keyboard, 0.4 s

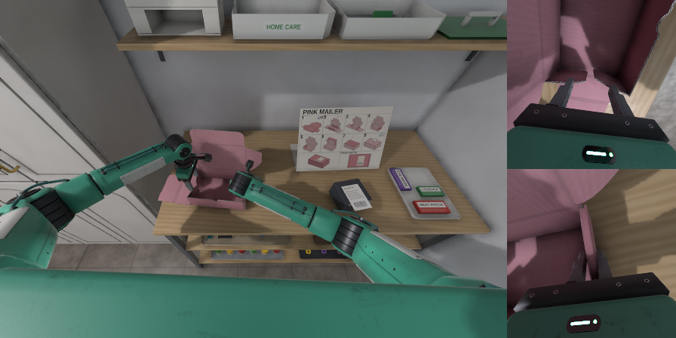R -34 744 463, 3 88 47, 99 2 -12, 19. L -258 694 473, 1 100 0, -10 0 -100, 65. Base. Head 2 52. Camera 779, 0 79 61, 100 0 0

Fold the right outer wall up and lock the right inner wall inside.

R> d5 r1 s1 x12
